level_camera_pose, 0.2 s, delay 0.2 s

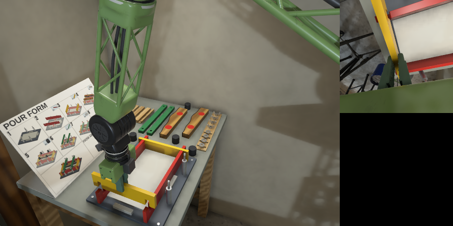R -147 567 496, 0 100 0, 40 0 91, 11. Base. Camera 663, 0 51 86, 100 0 0
R463642374500600500540500591011 B500500500

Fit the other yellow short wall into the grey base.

R463644374500600500540500591000
